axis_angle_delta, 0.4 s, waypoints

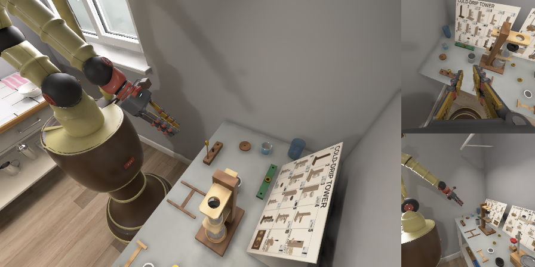R 465 82 346, 62 21 -76, 33 -95 1, 26. Base. Camera 827 -278 838, -39 56 -74, 87 49 -8

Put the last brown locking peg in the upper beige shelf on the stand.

position: -0.6 10.7 -12.4; rotation: -0.01 -0.48 -0.87 26.0
base: 0.0 0.0 0.0
